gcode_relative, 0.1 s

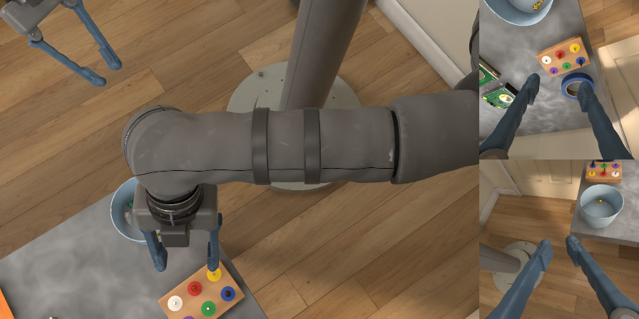R 519 -169 195, 0 71 -70, 100 -1 -1, 22. L 676 126 177, 27 20 -94, -60 80 0, 60. Camera 697 232 859, -26 -19 -95, -59 81 1

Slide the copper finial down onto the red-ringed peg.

M2
